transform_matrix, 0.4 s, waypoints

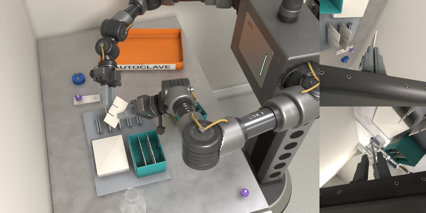R 649 -26 173, 17 89 -43, -55 -27 -79, 19. L 608 46 178, 82 -26 -51, 56 26 78, 1. Camera 657 810 1174, -15 -61 -78, -97 23 0
right matrix: 0.816 -0.554 0.165 0.649 -0.366 -0.274 0.889 -0.026 -0.447 -0.786 -0.427 0.173; gripper: 0.019
left matrix: 0.072 0.564 0.822 0.608 0.930 0.260 -0.260 0.046 -0.361 0.783 -0.506 0.178; gripper: 0.001

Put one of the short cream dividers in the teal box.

right matrix: 0.988 -0.118 0.097 0.639 -0.138 -0.409 0.902 -0.051 -0.067 -0.905 -0.420 0.174
left matrix: 0.259 0.577 0.775 0.580 0.963 -0.097 -0.250 0.061 -0.069 0.811 -0.581 0.187; gripper: 0.000
